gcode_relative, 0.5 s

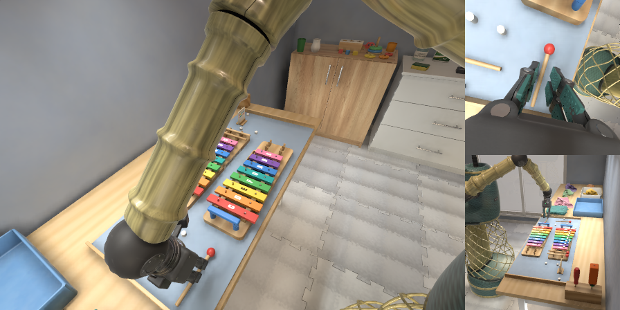R 595 198 65, 4 -30 -95, -99 -14 0, 24. Base. Camera 371 293 581, 50 -58 -64, -78 -62 -5

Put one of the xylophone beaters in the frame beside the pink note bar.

G91 G1 X-0.8 Y0.0 Z-27.1 A0.0 B0.0 C-0.5 S23.6
